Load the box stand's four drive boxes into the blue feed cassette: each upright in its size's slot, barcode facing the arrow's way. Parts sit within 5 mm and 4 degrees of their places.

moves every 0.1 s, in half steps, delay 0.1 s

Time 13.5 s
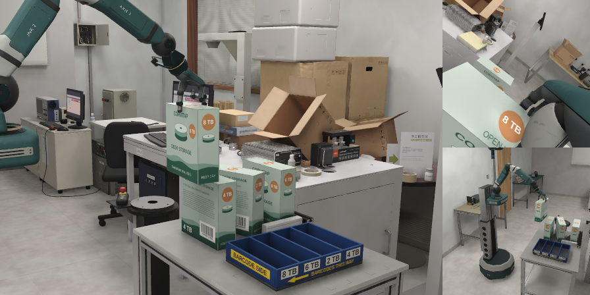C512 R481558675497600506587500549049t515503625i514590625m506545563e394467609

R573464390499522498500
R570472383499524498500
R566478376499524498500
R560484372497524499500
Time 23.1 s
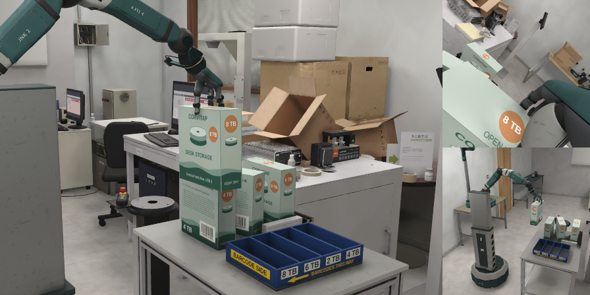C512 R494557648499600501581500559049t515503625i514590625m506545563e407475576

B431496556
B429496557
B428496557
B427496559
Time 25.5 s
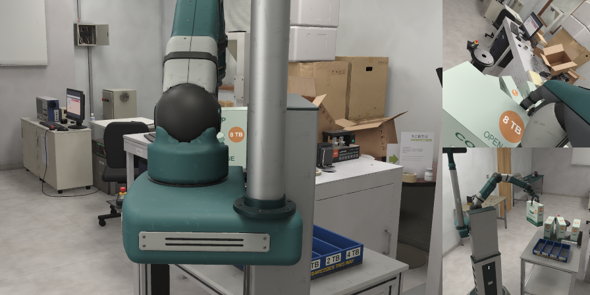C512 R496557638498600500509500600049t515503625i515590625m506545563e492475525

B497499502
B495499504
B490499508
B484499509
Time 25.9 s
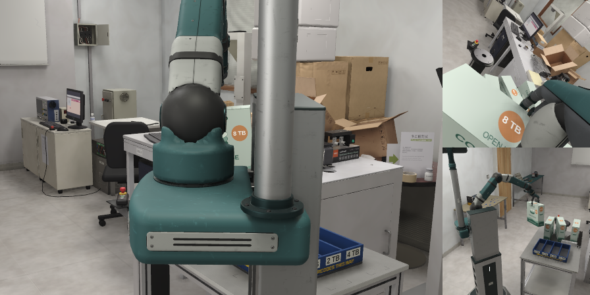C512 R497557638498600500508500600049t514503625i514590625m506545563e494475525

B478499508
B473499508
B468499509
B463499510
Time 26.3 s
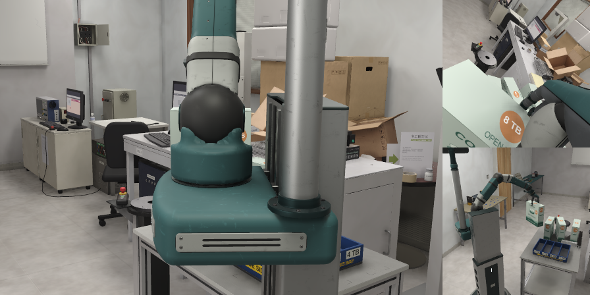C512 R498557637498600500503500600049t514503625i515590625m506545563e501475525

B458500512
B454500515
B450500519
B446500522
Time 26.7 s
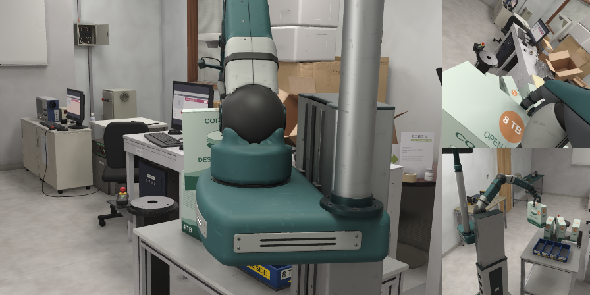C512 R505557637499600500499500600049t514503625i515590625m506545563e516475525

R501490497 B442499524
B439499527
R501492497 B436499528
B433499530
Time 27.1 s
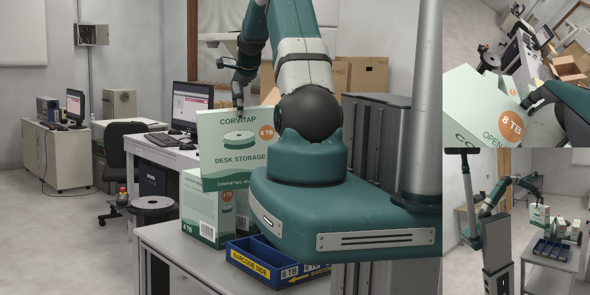C512 R518557638498600500489500599049t514503625i515590625m506545563e536475527

B431499532
B430499534
B428499536
B427498537
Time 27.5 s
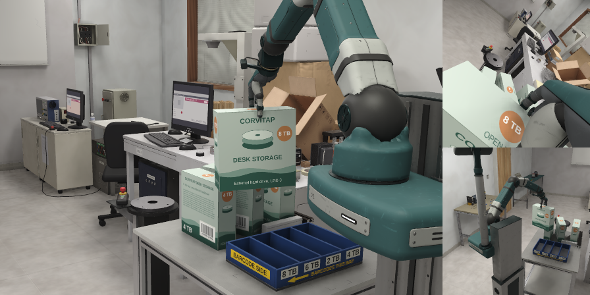C512 R530557640498600499481500598049t514503625i515590625m506545563e560475532

B427498537
B426498536
B426498536
B427498537
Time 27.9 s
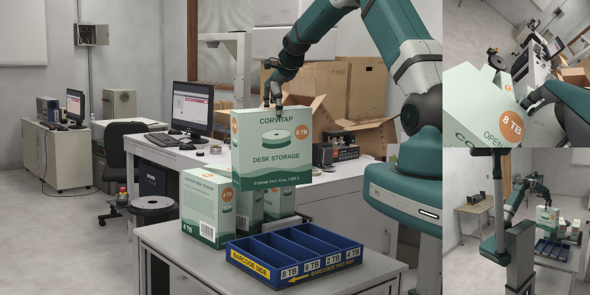C512 R543557643499600499470500596049t514503625i515590625m506545563e585475539

B428498536
B430498535
B432498534
B433498533
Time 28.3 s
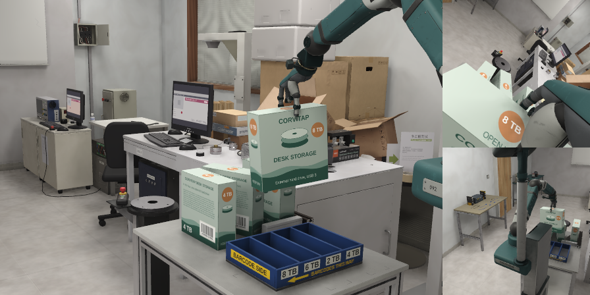C512 R557557649499600499459500591049t514503625i515590625m506545563e609475549

B436498532
B439498530
B443498528
B446498526
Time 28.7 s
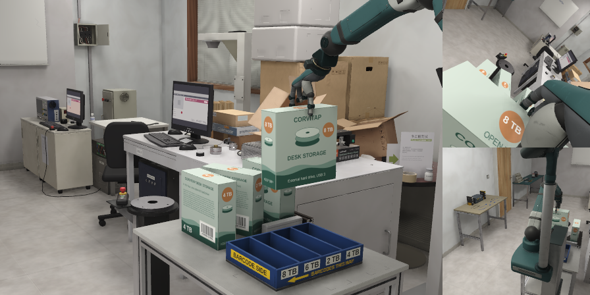C512 R566557653499600499451500587049t514503625i515590625m506545563e629475560

B450499523
B454499520
B459499520
B464499519
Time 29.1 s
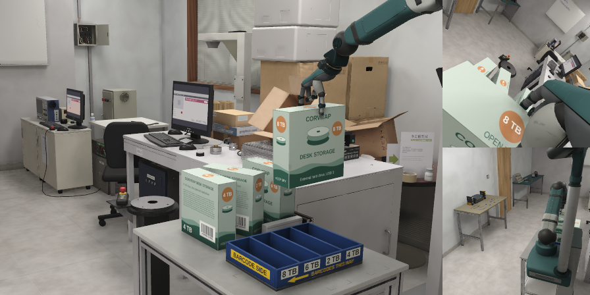C512 R575557659499600499445500583049t514503625i515590625m506545563e644475570

R501492497 B469499515
B473499512
B479500509
B484500507
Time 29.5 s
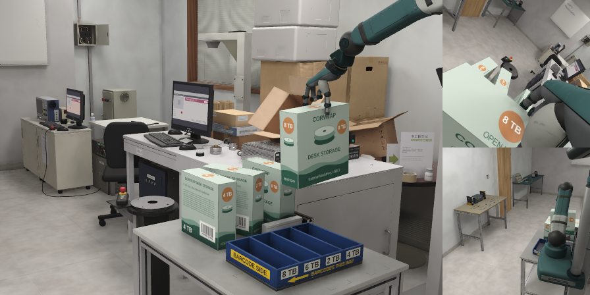C512 R580557662499600499440500580049t514503625i515590625m506545563e653475577

B490500506
B495500504
B497500504
B495500508
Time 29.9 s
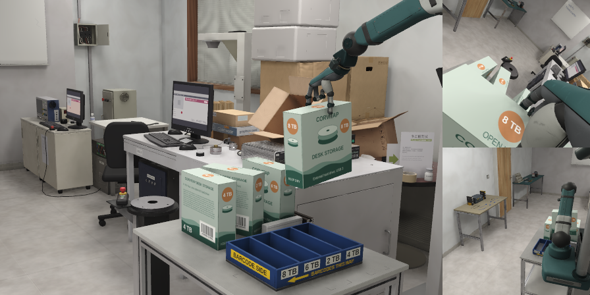C512 R583557664499600499439500579049t514503625i515590625m506545563e656475579

R502490499 B490500513
B485499518
B479499523
R502492499 B475499527
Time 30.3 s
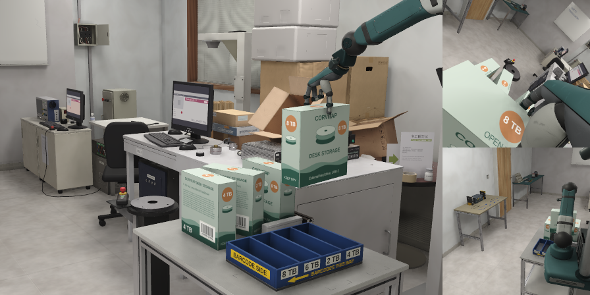C512 R581557662499600499436500577049t514503625i515590625m506545563e658475580

B470499531
B466499536
R503492497 B461498542
B457498547
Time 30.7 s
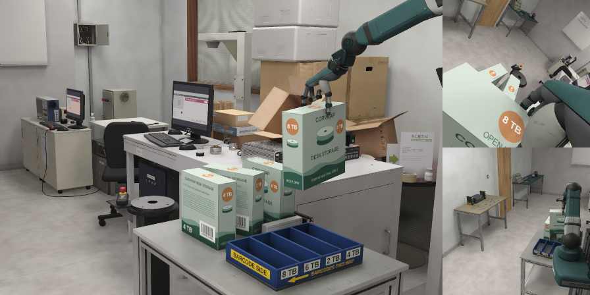C512 R579557659499600499429500570049t514503625i515590625m506545563e664475585

B453498551
B450497555
R500492500 B446497561
B442497563
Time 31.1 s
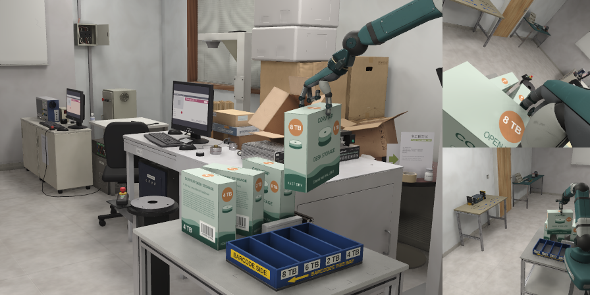C512 R577557652499600499418500558049t514503625i515590625m506545563e672475593

B439496567
R502492499 B437496572
B434495573
B432495576
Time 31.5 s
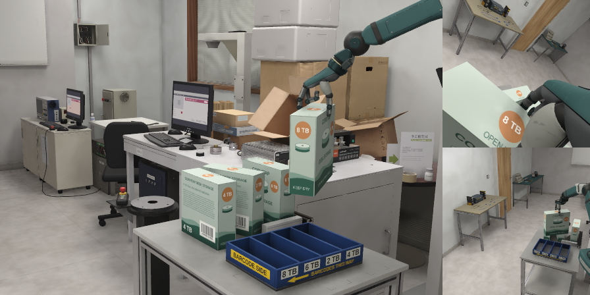C512 R575557645499600498409500542049t514503625i515590625m506545563e681475605

B431495577
B429494578
B427494580
B427494580
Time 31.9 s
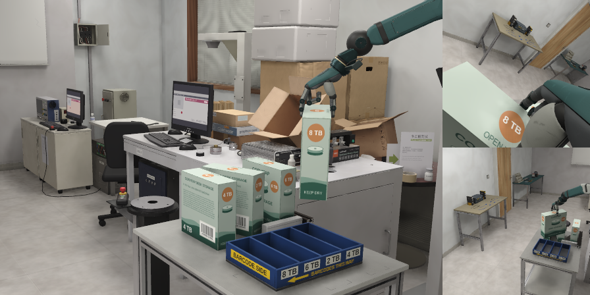C512 R576557634500600498401500517049t514503625i515590625m506545563e687475622

B426494582
B426494582
B426494582
B427494581
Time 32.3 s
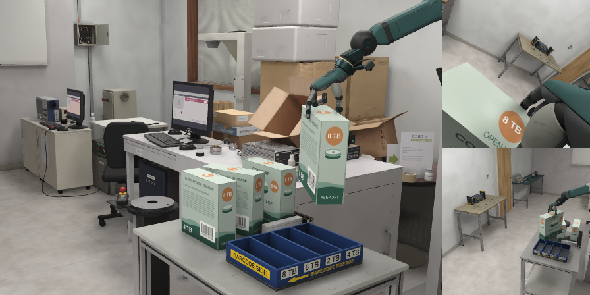C512 R579557624500600498400500491049t514503625i515590625m506545563e690475640

B427494579
B428494577
B430494576
B432495574
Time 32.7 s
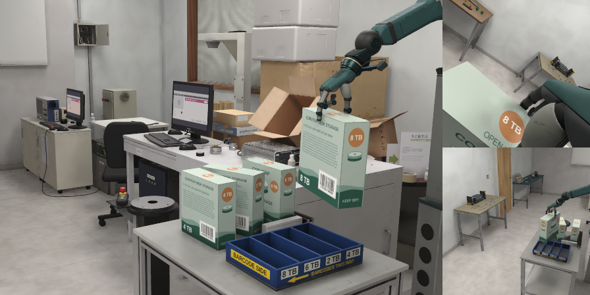C512 R584557615501600498406500466049t514503625i515590625m506545563e688475658

B434495570
B437495568
B439495565
B442496560
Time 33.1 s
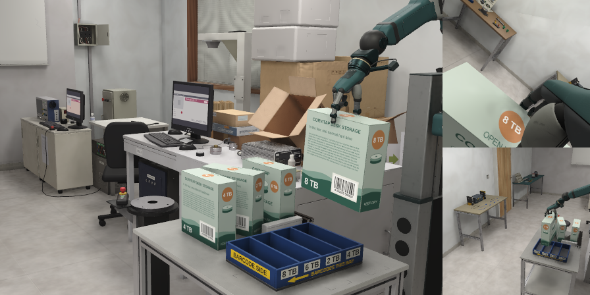C512 R590557608501600499415500448049t514503625i515590625m506545563e682475674

B446497556
B449497553
B452497550
R501492502 B456498544
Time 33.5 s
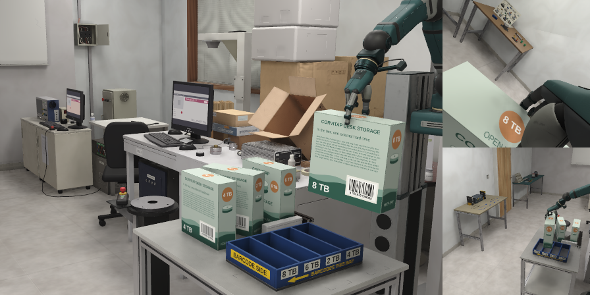C512 R597557604501600499426500432049t514503625i515590625m506545563e674475686

B461498538
B465499534
B470499529
R501492502 B474499525
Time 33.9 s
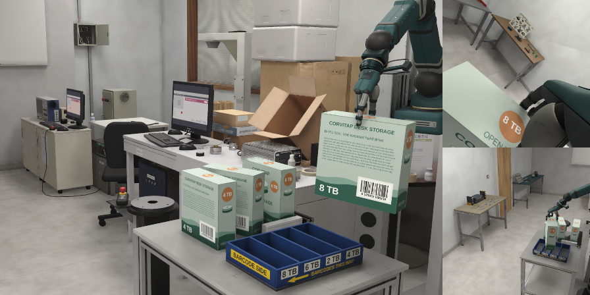C512 R602557601502600499437500422049t514503625i515590625m506545563e667475693

B478499520
B483500514
R501492502 B489500510
B494500507
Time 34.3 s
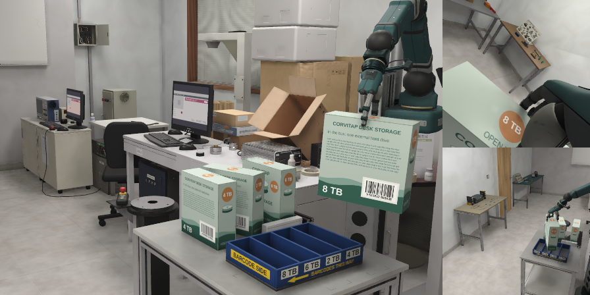C512 R605557601502600499444500417049t514503625i515590625m506545563e662475697

B498500503
B500500495
B500500485
B500500473
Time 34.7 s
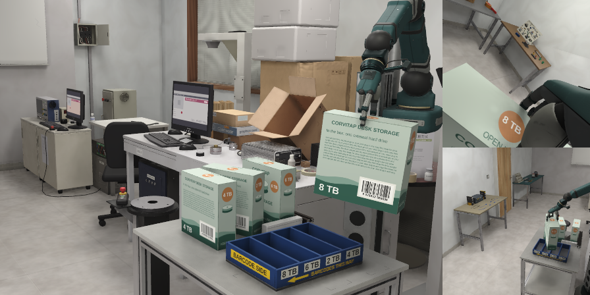C512 R603557601501600499444500417049t514503625i515590625m506545563e661475698

R498490505 B500500462
B500500452
B500500444
R499492503 B500500437
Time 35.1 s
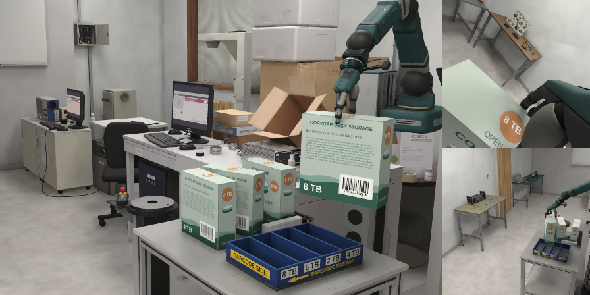C512 R587557611501600499435500424049t515503625i515590625m506545563e655475700

R499492503 B500500431
B500500426
B499500423
B499500421
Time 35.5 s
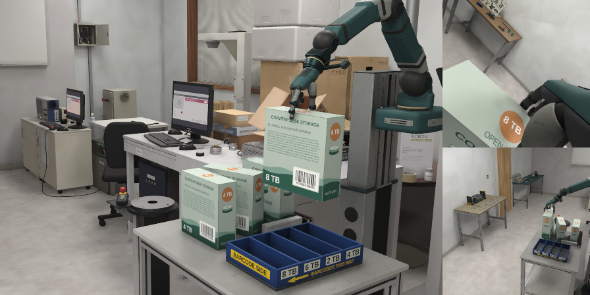C512 R560557632501600499421500439049t514503625i515590625m506545563e645475706

B500500421
B500500423
B499500427
B499500432
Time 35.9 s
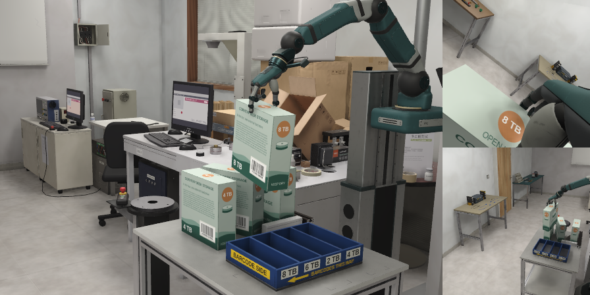C512 R535557664501600499409500459049t514503625i515590625m506545563e635475715

B500500438
B500500445
B499500454
R503492501 B499500463
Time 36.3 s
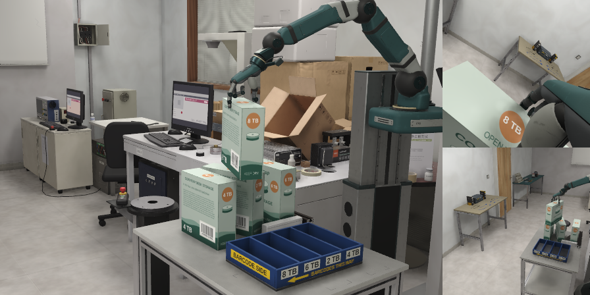C512 R520557693501600499403500477049t514503625i515590625m506545563e629475724

R503492501 B500500473
B500500485
R504490494
R504490499
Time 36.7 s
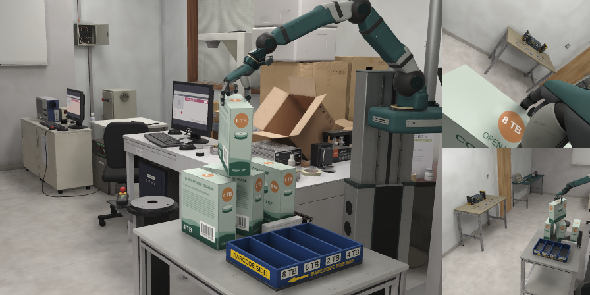C512 R516558706501600498401500486049t514503625i514590625m506545563e626475729

hold
hold
R504492488500498500500
R504492473500496500500
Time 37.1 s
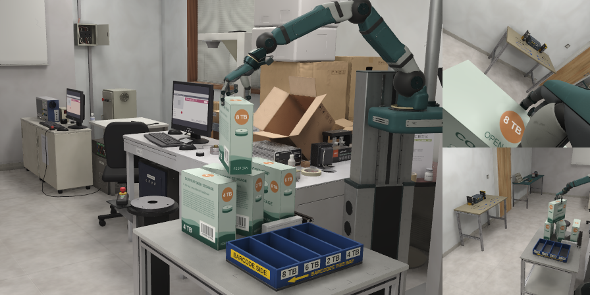C512 R516557706501600498401500486049t514503625i515590625m506545563e626475729

R505490453500492500500
R508490432500488500500
R514492409498486501500
R520492391498482501500
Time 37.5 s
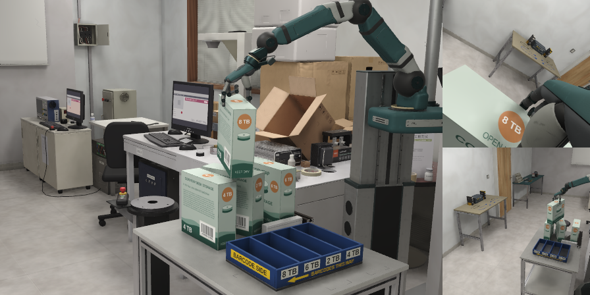C512 R517557697501600499402501480049t514503625i514590625m506545563e626476725

R528492378498480501500
R533494369498478501500
R541502366498478501500
R544508369498478501500
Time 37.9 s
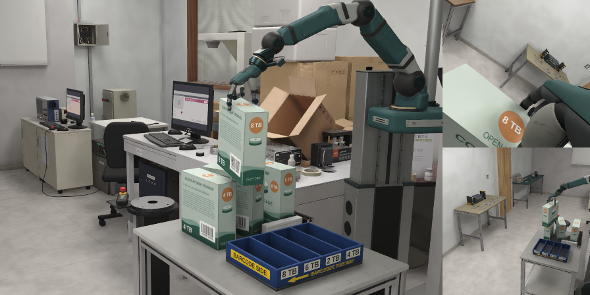C512 R522558671501600498406500466049t514503625i515590625m506545563e626479716

R547524379498480501500
R549540389498482501500
R546560407500484500500
R538576425500486500500
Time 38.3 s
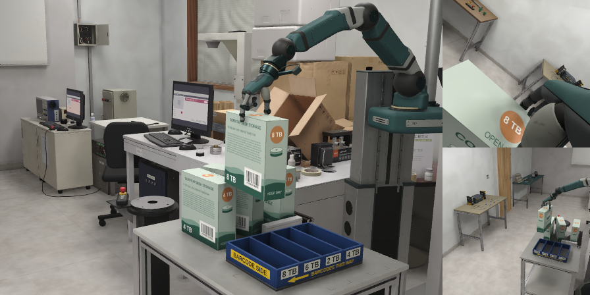C512 R530563648501600498411500454049t514503625i515590625m506545563e626483705

R530590445498490501500
R522596463498494501500
R514594482
R506584493
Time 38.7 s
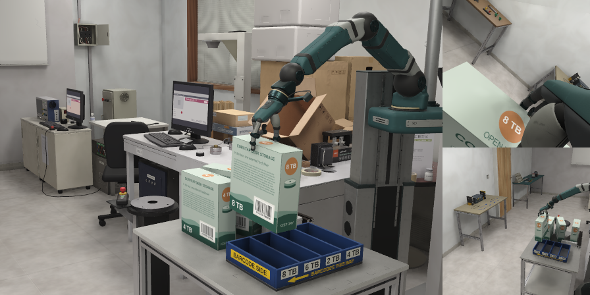C512 R537585632501600498416500445049t514503625i515590625m506545563e623492697

R503566501
R501546502
R501528504
R501512504
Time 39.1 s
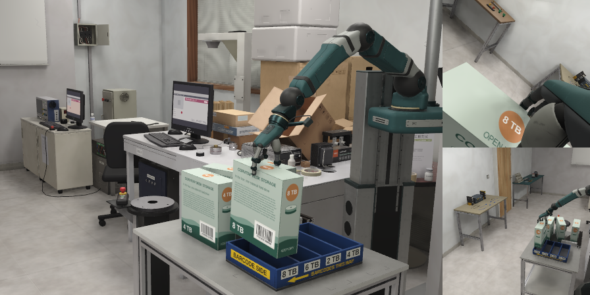C512 R537602631501600498416500445049t514503625i515590625m506545563e620501694

R503500501
R503494501t504542493
hold
hold
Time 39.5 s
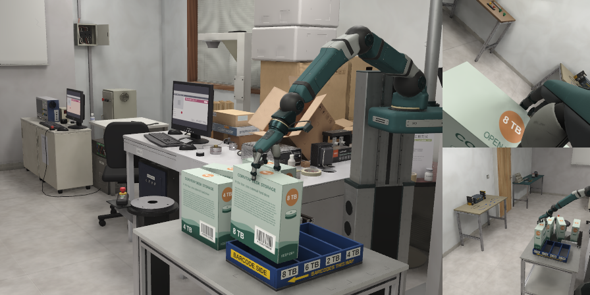C512 R538605631501600498416500445049t514503625i515590625m506545563e619502693

hold
hold
R501490502
hold
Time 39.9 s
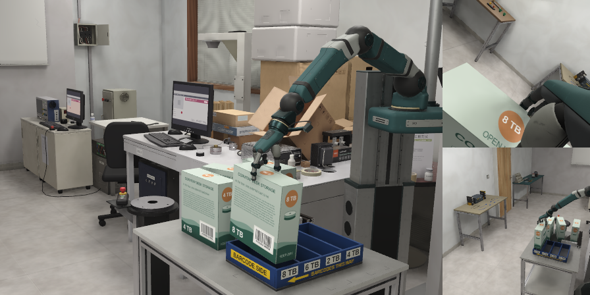C512 R538605631501600498416500445049t515503625i515590625m506545563e619502693

R501490502
hold
hold
R501494502500498500500
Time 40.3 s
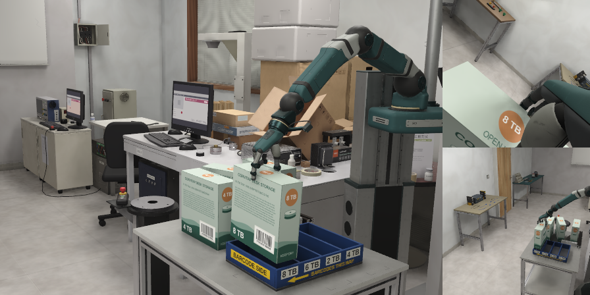C512 R537604631501600498416500445049t515503625i515590625m506545563e619502694

R499498503503498501500
R499500503
R501500502
R501500502501498502500
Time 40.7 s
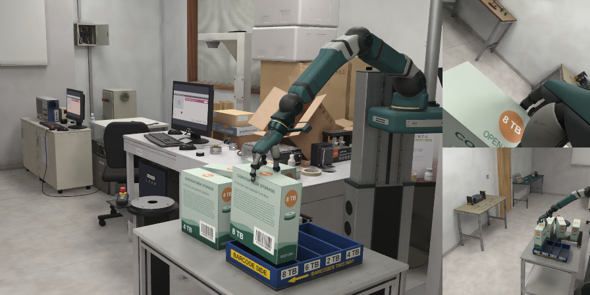C512 R537605631501600499417500444049t515503625i515590625m506545563e618503693

R501500502
R501504502
R501506502
R504502499
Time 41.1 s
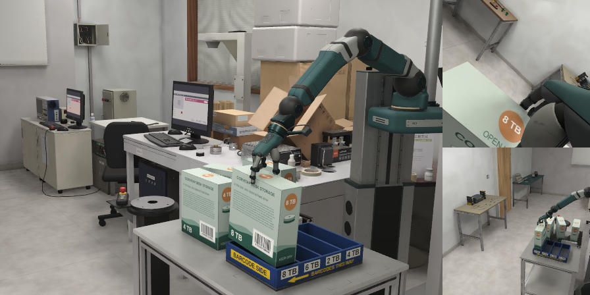C512 R537608632500600499418500443049t515503625i515590625m506545563e618505693

R506496493t501542493
R508496493
R506498493499500498500
R505504496
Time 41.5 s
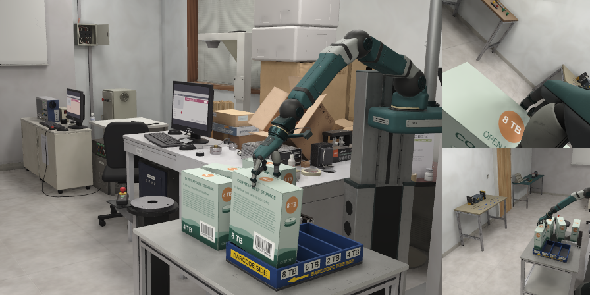C512 R538610630500600499418500443049t515503625i515590625m506545563e618506692

R503510501
hold
R501496502
R503492501
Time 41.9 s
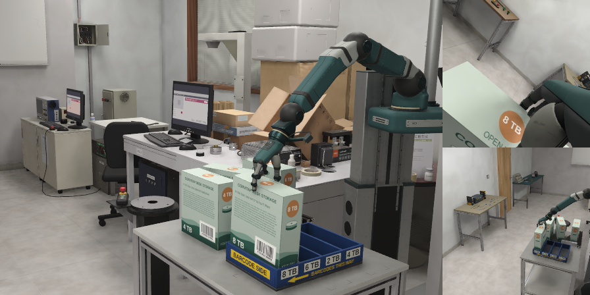C512 R538613630501600499418500443049t514503625i514590625m506545563e617508692

hold
R501494502
R498510507498502501500
R497528510
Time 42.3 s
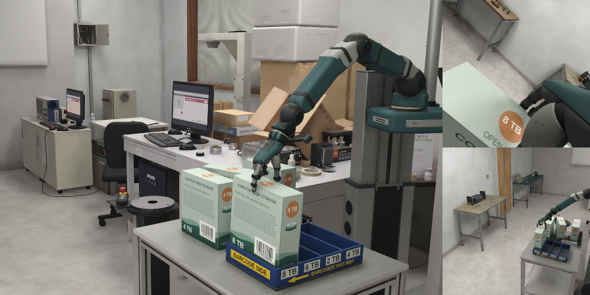C512 R538613630501600499417500444049t514503625i515590625m506545563e617508692

R496534512500502500500
R492530512
R495524510
R500518504
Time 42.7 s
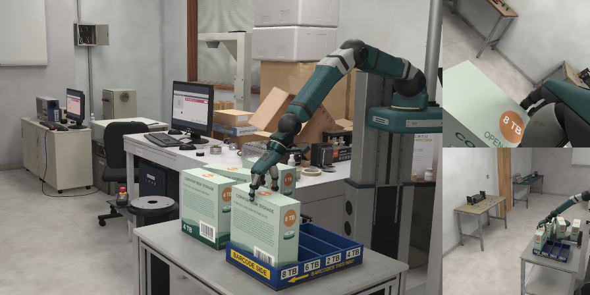C512 R537621632501600499417500445049t514503625i515590625m506545563e615513691

R501508502
hold
hold
hold
R500494500
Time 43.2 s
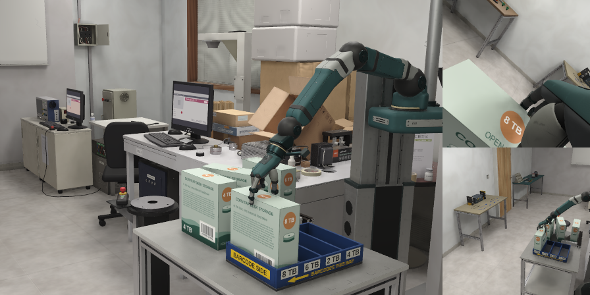C512 R536624632501600499417500445050t514503625i514590625m506545563e614516691

hold
R500494500
hold
R500492500
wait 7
Rt504542493
R501498502t502526498i502473498
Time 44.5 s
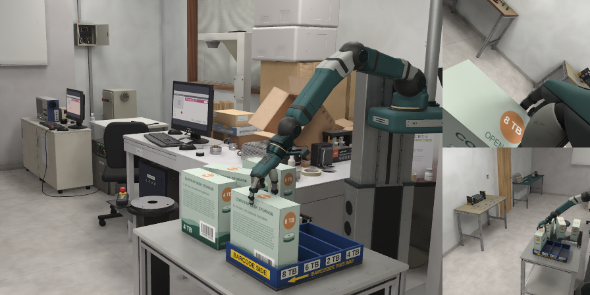C512 R536624632501600499417500445050t514503625i514590625m506545563e614516691

Rt500504500i500495500
Rt500498500i500502500
Rt500497500i500504500
Rt500496500i500505500m500499502
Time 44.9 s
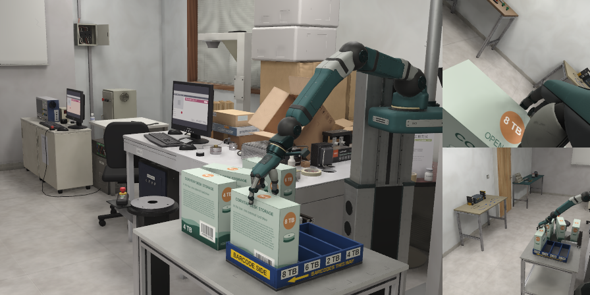C512 R536624632501600499417500445054t514500624i514592625m506545563e614516691

Rt501496500i501505500m500499505
Ri501503500m500498507
Rt501499500m500499507
Rm500500506
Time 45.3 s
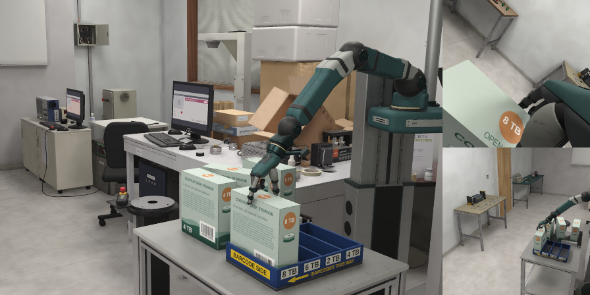C512 R536624632501600499417500445060t515496624i515598625m506543569e614515691

Ri500499500
hold
Rm500500501
hold
R502500499
hold
R501502497
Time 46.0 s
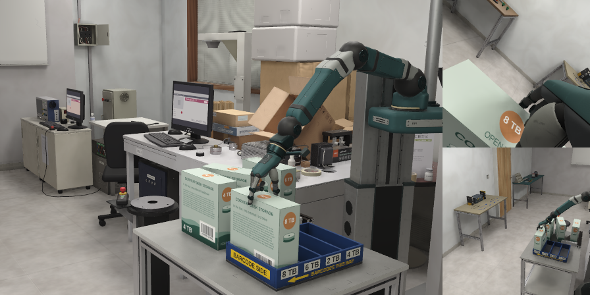C512 R537624632501600499417500445059t515496624i515597625m506543574e614516691

hold
hold
hold
R501474502
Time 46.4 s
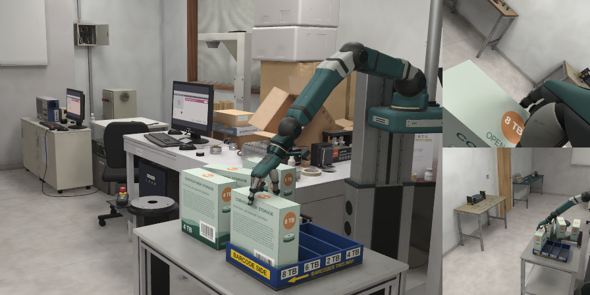C512 R537624632501600499417500445059t515496624i515597625m506543574e614516691

R500446504i500501500
R495426521503498503500
R493420543506496504500t500499500i500501500
R492436578509496507500i500501500
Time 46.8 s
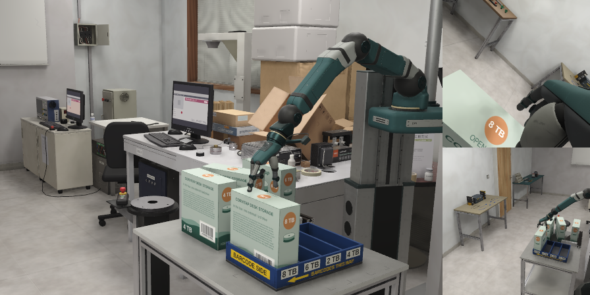C512 R536612635499600500417499444060t515496624i515598625m506543574e616508693

R490460607514494509500t500498500i500502500
R490478624517492511500
R495488631517492511500t500498500i500502500
R503492634518492512500i500501500
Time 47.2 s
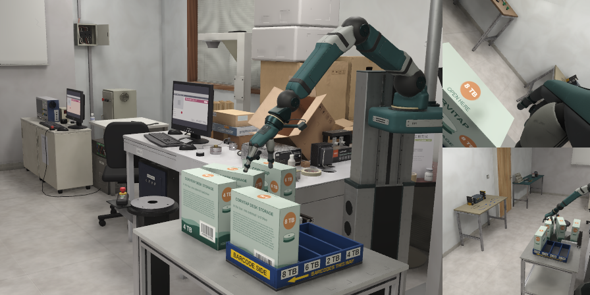C512 R534604655492599508420499440063t515494624i515600625m506543574e618494703

R508496636520492514500t500498500i500501500
R515498638520494514500
R521500638518494514500t500498500i500502500
R529500635518496514500
